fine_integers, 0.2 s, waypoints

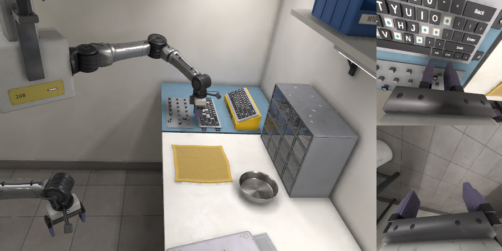R 561 -83 695, 0 0 -100, 0 -100 0, 94. L 335 676 794, 0 0 -100, 84 -54 0, 24. Camera 1301 -225 1591, -63 55 -55, 61 79 9
56079,-8291,69530,-31409,3,1,9400,33528,67574,79419,-27570,-15019,-35,2406

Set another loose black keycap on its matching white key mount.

56032,-8320,69534,-31415,13,-3,9400,33055,58684,78977,-27902,-15252,-352,2406
